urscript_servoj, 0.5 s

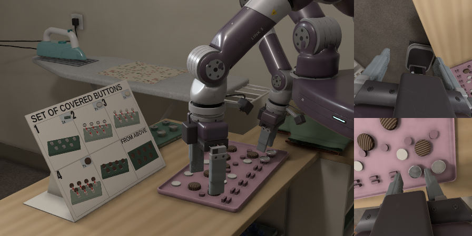R joints 79 44 47 130 -8 -53 -22, 117 -342 849, 15 -17 -97, -77 -63 -1, 47. L joints 0 39 13 78 0 50 0, 535 190 1039, 0 0 -100, 0 -100 0, 94. Torso joints 795. Base. Camera 910 1104 1503, -31 -89 -33, -95 33 0
servoj([1.3736, 0.7714, 0.8246, 2.2643, -0.1416, -0.9240, -0.3918]) # right
rq_move(127) # right
servoj([0.0058, 0.6760, 0.2346, 1.3665, 0.0007, 0.8657, -0.0065]) # left
rq_move(0) # left
set_torso([0.795])
set_base([0.000, 0.000, 0.0000])

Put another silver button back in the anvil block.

servoj([1.3855, 0.8177, 0.8441, 2.2146, -0.1487, -0.9379, -0.3954]) # right
set_base([0.000, 0.000, 0.0002])
